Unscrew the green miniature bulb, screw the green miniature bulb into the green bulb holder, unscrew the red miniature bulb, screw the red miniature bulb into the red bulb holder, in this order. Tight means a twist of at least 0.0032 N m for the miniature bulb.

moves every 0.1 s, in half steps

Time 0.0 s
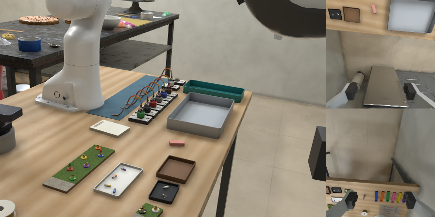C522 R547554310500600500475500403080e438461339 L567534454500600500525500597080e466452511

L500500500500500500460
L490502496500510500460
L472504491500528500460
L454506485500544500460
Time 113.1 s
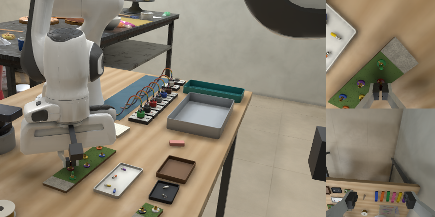C522 R547554310500600500475500403080e438461339 L454607418502600495405500470004e449462477

L500500498500552500500
L500504500500528502500
L500504500500520502500
L500502500500532500500
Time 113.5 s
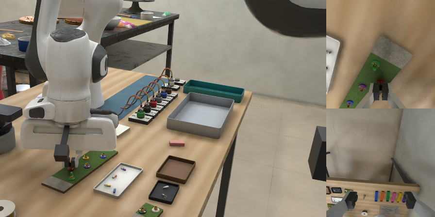C522 R547554310500600500475500403080e438461339 L454608418500600495400500495004e453462478

L500502500500532500500
L500502500500516500500
hold
hold
L500502500500500500526
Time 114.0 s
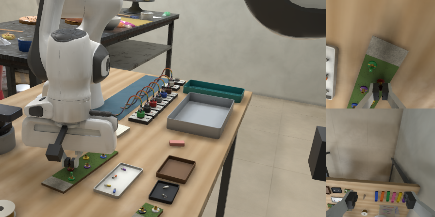C522 R547554310500600500475500403080e438461339 L454608418500600495400500507004e455463478

hold
hold
hold
hold
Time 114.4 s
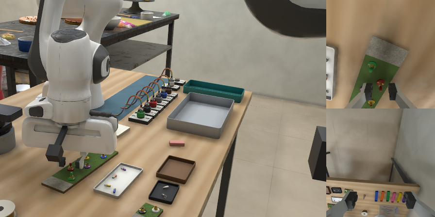C522 R547554310500600500475500403080e438461339 L454608418500600495400500507030e455463478

L500500500
L500492500
L500478500
L502456494
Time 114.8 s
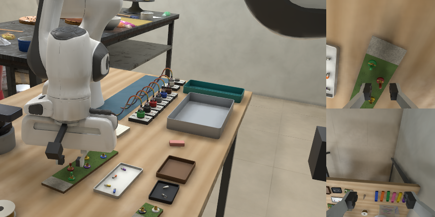C522 R547554310500600500475500403080e438461339 L454606418500600495400500507030e455461480

L504432484
L505418474
L505416464
L505434466
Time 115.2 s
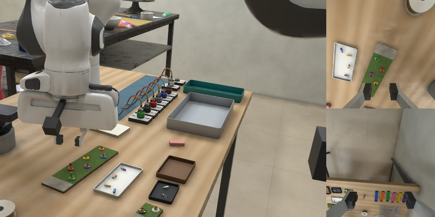C522 R547554310500600500475500403080e438461338 L455590413500600495400500507030e451454492

L502468482
hold
hold
L500500500
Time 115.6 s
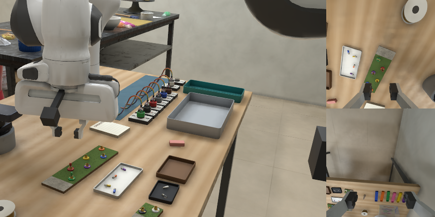C522 R547554310500600500475500403080e438461339 L455586410499600495400500507030e450453494

hold
hold
hold
hold
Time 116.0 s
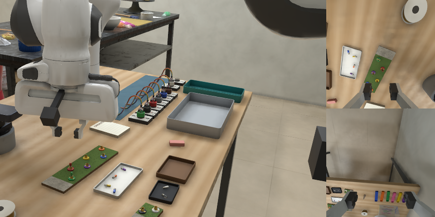C522 R547554310500600500475500403080e438461339 L455585410499600495400500507030e450453494

hold
hold
hold
hold
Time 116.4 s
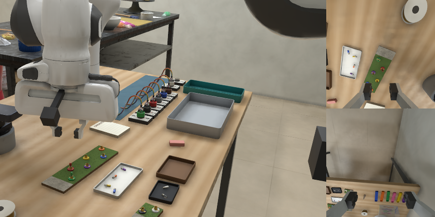C522 R547554310500600500475500403080e438461339 L455585410499600495400500507030e450453494

done
